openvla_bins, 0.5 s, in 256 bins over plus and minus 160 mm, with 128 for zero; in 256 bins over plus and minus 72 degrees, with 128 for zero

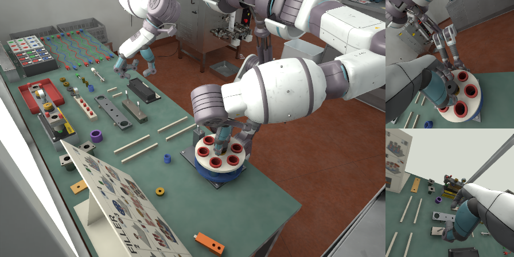R -201 -186 925, -3 75 66, -95 19 -26, 26, tips 24 26 134, 25 90 136, 9 54 93. L 93 47 838, -3 75 66, -34 61 -72, 48, tips 22 -23 153, 34 -92 155, 9 -91 154. Base. Camera 710, 3 -74 -67

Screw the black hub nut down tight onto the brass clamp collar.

128 128 128 128 128 128 56 128 128 128 128 128 128 128 128 128 130 128 128 131 54 62 101 127 128 128 128 128 128 128 128 128 128 128 128
